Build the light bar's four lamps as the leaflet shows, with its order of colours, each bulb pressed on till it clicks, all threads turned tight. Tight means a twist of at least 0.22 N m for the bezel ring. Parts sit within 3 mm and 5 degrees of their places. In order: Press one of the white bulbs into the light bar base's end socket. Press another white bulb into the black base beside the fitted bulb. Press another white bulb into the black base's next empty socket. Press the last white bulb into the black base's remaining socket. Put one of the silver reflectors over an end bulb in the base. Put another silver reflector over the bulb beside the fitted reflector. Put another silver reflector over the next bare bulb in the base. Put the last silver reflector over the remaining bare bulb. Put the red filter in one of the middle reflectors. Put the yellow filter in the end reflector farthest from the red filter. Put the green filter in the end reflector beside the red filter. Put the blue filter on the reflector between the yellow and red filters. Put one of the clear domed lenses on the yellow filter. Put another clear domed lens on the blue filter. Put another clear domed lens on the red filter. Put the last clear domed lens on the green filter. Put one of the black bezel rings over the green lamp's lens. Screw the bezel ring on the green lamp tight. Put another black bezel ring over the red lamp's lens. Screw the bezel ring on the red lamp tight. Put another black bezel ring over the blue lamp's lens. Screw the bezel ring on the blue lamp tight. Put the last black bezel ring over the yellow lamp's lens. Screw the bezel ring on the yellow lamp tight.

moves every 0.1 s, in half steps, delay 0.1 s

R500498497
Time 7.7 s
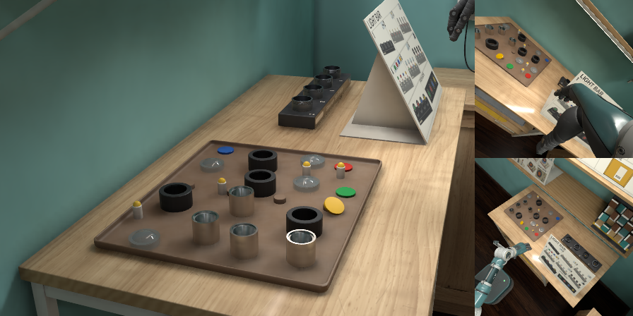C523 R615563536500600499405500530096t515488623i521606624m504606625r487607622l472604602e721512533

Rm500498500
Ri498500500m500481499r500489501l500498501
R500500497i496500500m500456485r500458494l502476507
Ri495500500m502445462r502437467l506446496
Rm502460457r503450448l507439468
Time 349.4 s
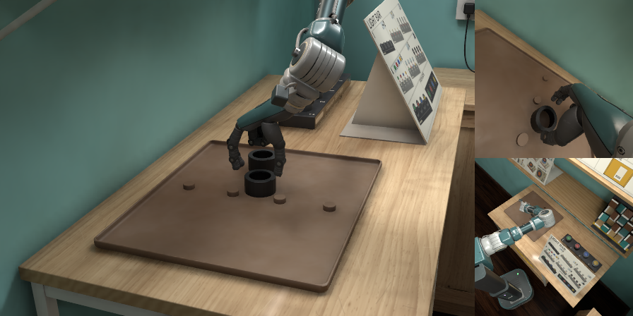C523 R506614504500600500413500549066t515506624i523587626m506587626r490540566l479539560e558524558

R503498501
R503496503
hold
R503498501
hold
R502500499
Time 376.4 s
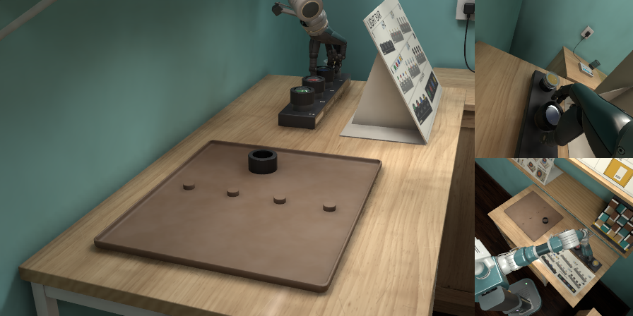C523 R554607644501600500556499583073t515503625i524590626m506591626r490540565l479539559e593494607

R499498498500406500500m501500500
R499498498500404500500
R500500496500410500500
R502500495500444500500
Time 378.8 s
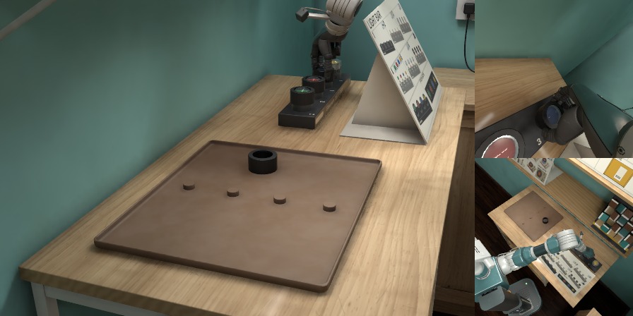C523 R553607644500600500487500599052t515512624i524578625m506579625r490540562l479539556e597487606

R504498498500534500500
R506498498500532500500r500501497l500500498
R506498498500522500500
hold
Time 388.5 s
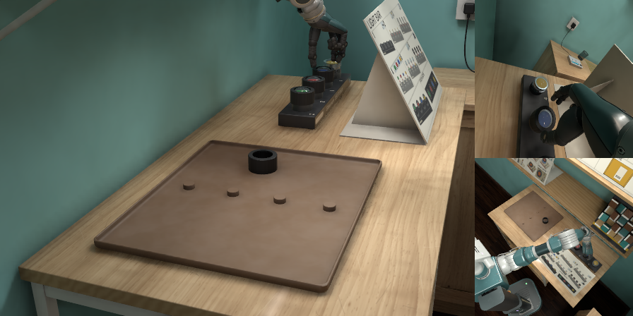C523 R554599644500600500580500560066t515506624i524588626m506587626r490540565l478539559e592494607

hold
hold
Re506516513
Re517524525
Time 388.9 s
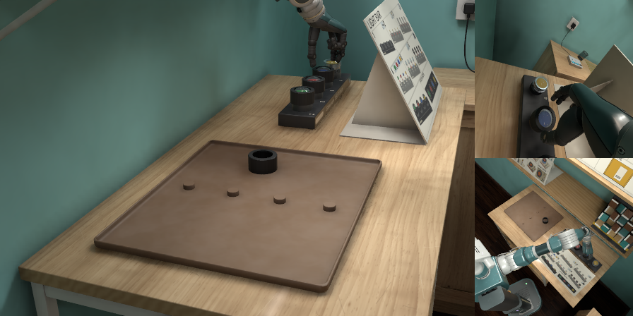C523 R554599644500600500580500560066t515506624i524588626m506587626r490540566l478539560e593495608

R504500498e522530530
Re521530528
Re521534528
Re520534526
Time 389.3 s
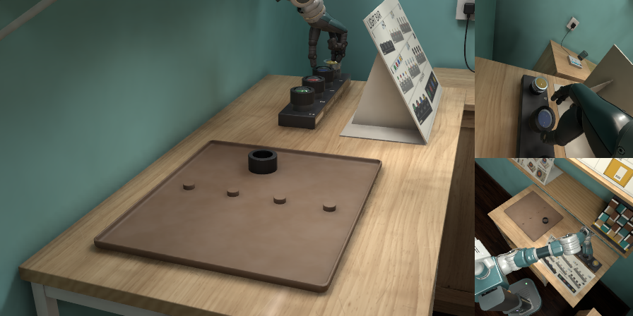C523 R554599644500600500580500560066t515506624i524588626m506587626r490540566l478539560e599500614

Re519536524
Re517540523
Re519542522
Re518542521
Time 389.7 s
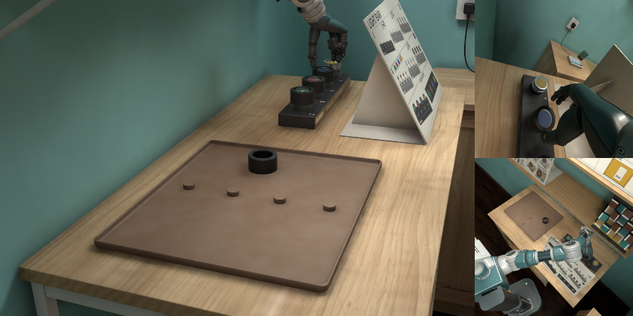C523 R554599644500600500580500560066t515506624i524588626m506587626r490540566l478539560e604507619

Re514542518
R501500497
hold
hold
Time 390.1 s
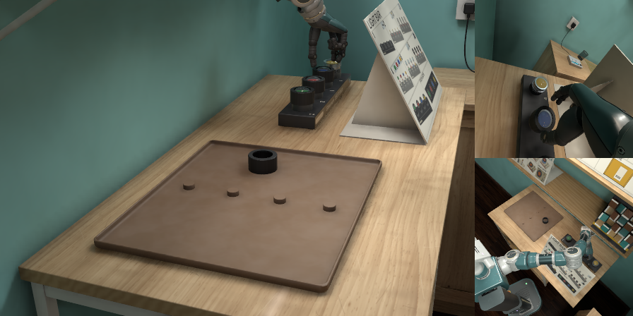C523 R554599644500600500580500560066t515506624i524588626m506587626r490540566l478539560e607511622

hold
R498490481500486500500
R497482462500470500500
R497482438500462500500e512486502
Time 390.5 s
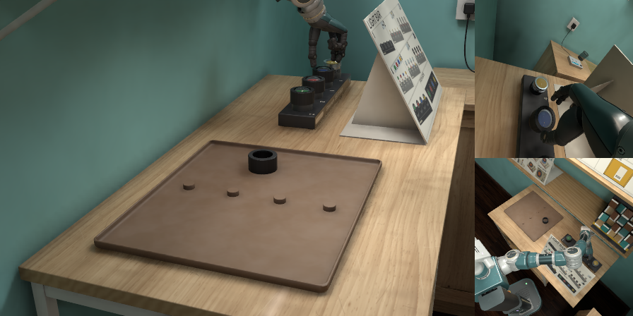C523 R554598642500600500576500565066t515506624i524588626m506587626r490540566l478539560e608509622

R494488422500462500500e504494500
R491494410500462500500
R490498406500462500500
R488500403500462500500
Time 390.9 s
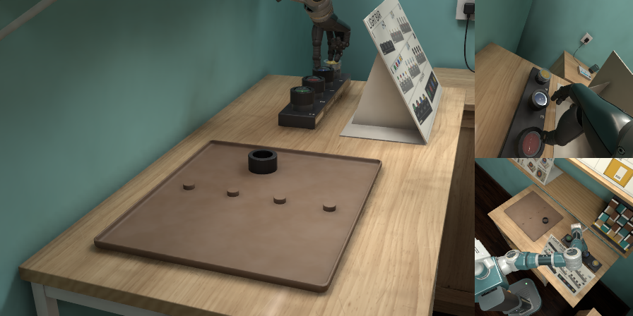C523 R553596626500600500555500584066t515506624i524588626m506587626r490540566l478539560e609507621

R488498403500462500500
R488498403500462500500
R489500404500462500500e472514490
R487500405500462500500
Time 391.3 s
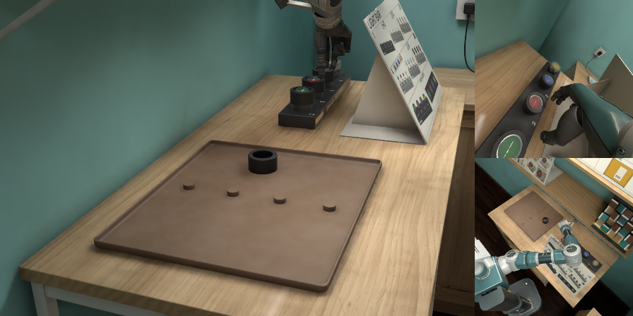C523 R550596607500600500530500595066t515506624i524588626m506587626r490540566l478539560e604508619

R484498404500464500500
R483500405500464500500
R481500406500462500500
R475500408498462501500
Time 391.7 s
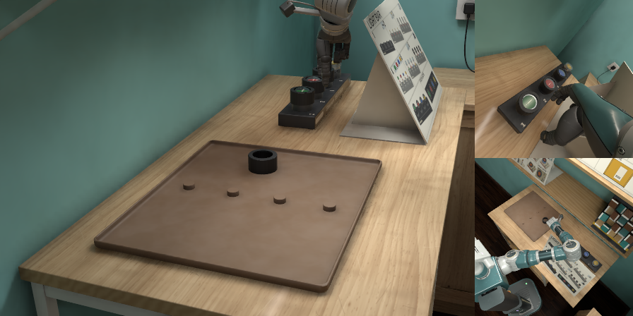C523 R546596587500600501503499600066t515506624i524588626m506587626r490540566l478539560e595512615

R470498411498462501500
R461500415500462500500
R451502419500462500500
R445502424500462500500
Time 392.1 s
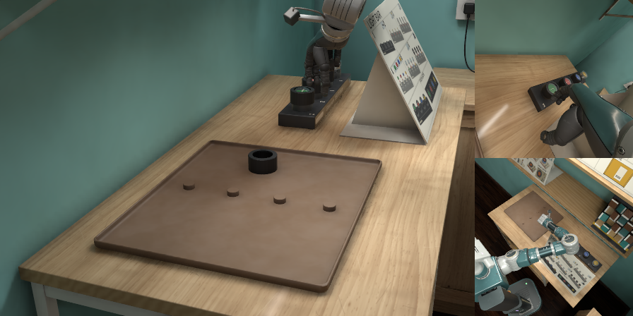C523 R539596569500600500476500597066t515506624i524588626m506587626r490540566l478539560e584518608

R443502424501462502500
R446504425501462502500
R448508425498462501500
R446512425498462501500
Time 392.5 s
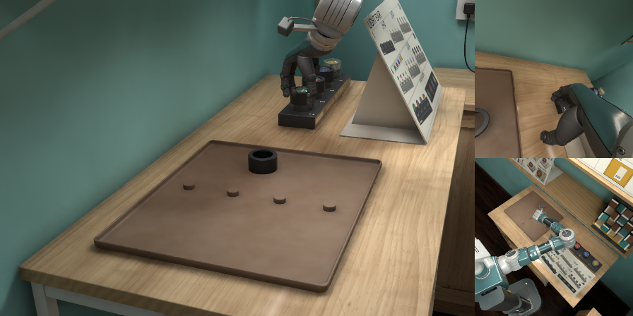C523 R527597553501600501450500587066t515506624i524588626m506587626r490540566l478539560e576524600

R446516425499462503500
R447522427501462502500
R451530432500462500500
R457542442498464501500
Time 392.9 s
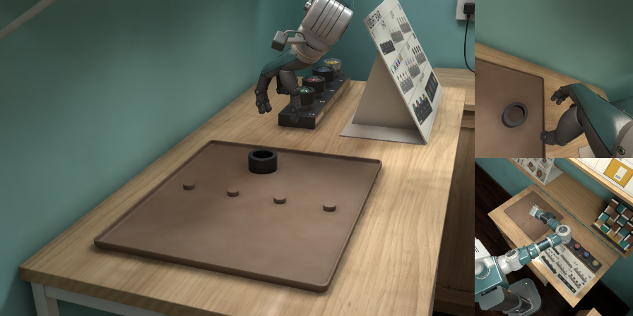C523 R515602537501600501428500570066t515506624i524588626m506587626r490540566l478539560e569531590

R467548453499464503500
R482546473499470503500
R493538488498478501500
R501522497498488501500
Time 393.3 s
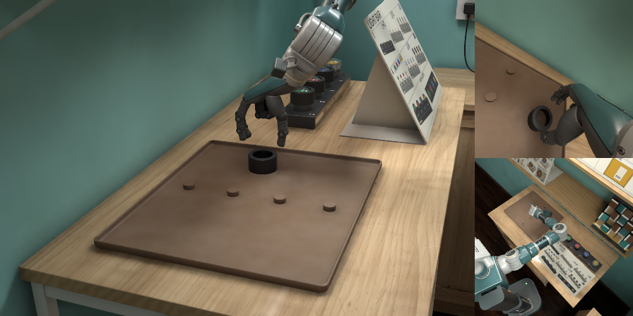C523 R509611529500600500414500551066t515506624i524588626m506587626r490540566l478539560e567535587

hold
hold
hold
R503500501
hold
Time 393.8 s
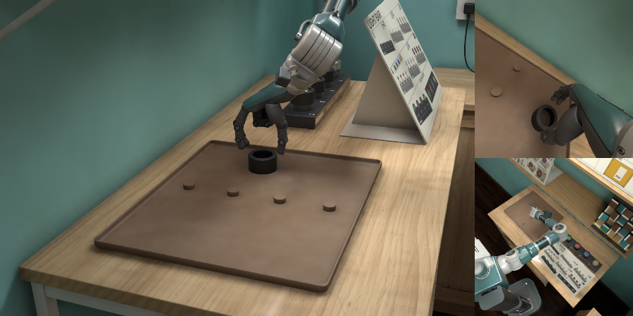C523 R509613529500600500412500548066t515506624i524588626m506587626r490540566l478539560e567535587

R502500504
R503498503
R503498503
hold
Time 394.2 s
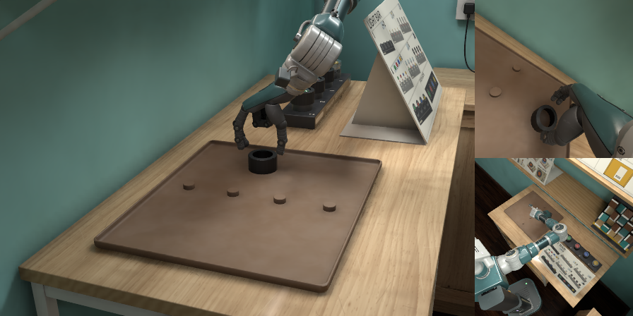C523 R509613529500600500412500548066t515506624i524588626m506587626r490540566l478539560e567535587

R503498501
R503500501
R504506498
R504514498
R504522498e493500490
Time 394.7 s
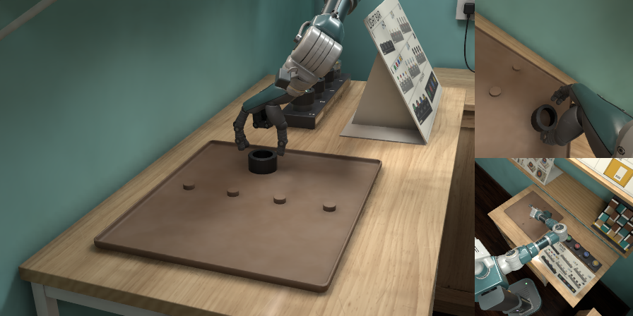C523 R509615529500600500412500548066t515506624i524588626m506587626r490540566l478539560e567535586

R503524501e496504491
R502520499e496508491
R505518502e497508493
R502508499
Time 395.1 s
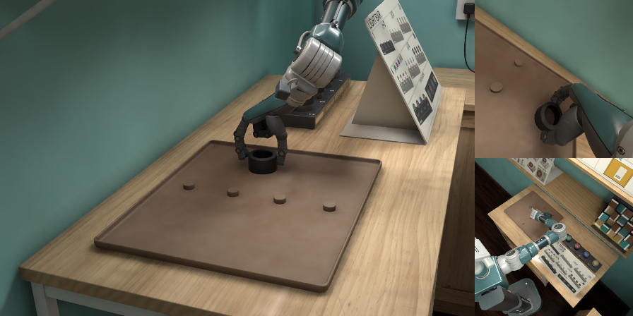C523 R509620529500600500412500548066t515506624i524588626m506587626r490540566l478539560e566536585

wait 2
R504498500
Rt500503500i500499500m500497500
Rt500505500i500497500m500495500
Rm500495500
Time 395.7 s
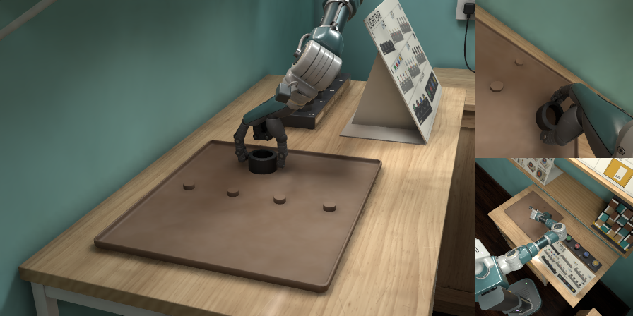C523 R509620529500600500412500548064t515508624i524587626m506586626r490540566l478539560e566536585

Rt500505500i500497500m500495500
Rt500504500i500497500m500495500
Rt500504500i500496500m500495500
Rt500499500i500496500m500500499
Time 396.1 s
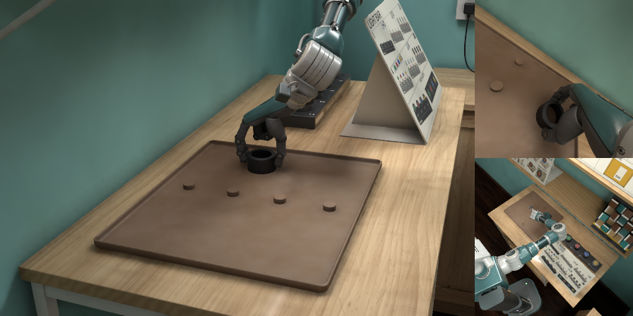C523 R509620529500600500412500548054t515512624i524582626m506580626r490540566l478539560e566536585

Ri500496500
Ri500499500
Rt500509499i499497499m500495499l501500499
Rt501518498i499494499m500491499r500500497l501500497
Rt502524496i499490498m500489498
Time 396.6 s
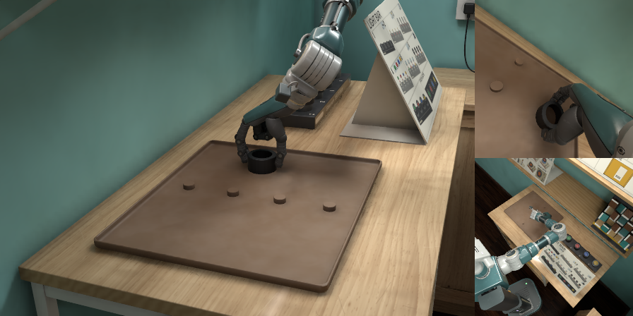C523 R509620529500600500412500548053t515512624i524580625m506579625r490540566l479539559e566536585

Rt501522497i499490499r500500497l501500497
Rt501522497i499488499m500488498r500500497l500500498
Rl500500498
Rr500500497l500500498
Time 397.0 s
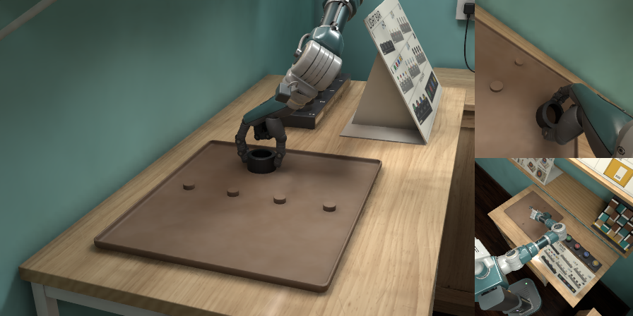C523 R509620529500600500412500548051t515513624i524580625m506579625r490540561l479539556e566536585

hold
Rt501523496r500501497l500501498
hold
hold
R504496498r499501499l500501498
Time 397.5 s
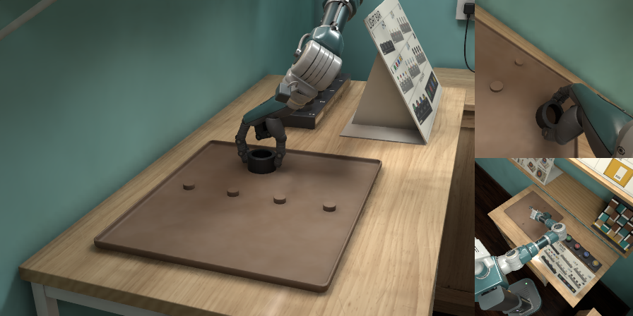C523 R509620529500600500412500548051t515513624i524579626m506578625r491541558l479540553e566536585

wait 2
R503498501t502523496r500501499l500501499
hold
R503488503500504500500
R504470505500510500500
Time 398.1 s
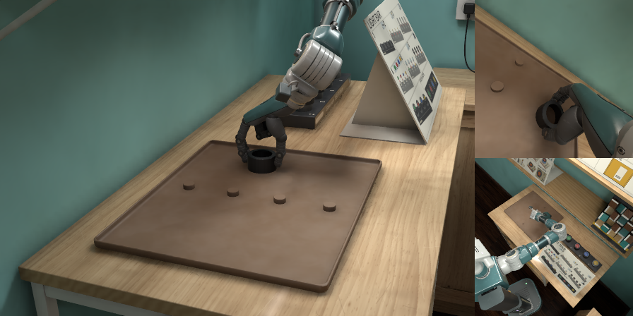C523 R509620529500600500412500548051t515513624i524579626m506578625r490542556l478542551e566536585

R509448516501516502500
R517430534501524502500
R527426556500530500500
R534434577500532500500
